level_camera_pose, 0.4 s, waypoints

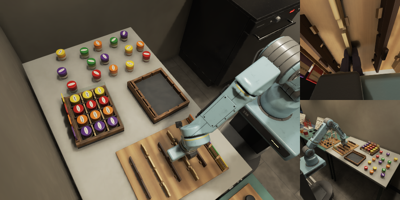R 206 830 289, 0 100 0, -88 0 -48, 5. Base. Camera 861, 8 84 54, 100 -9 0
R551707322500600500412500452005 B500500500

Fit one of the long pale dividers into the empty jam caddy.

R552688322500600500412500452000
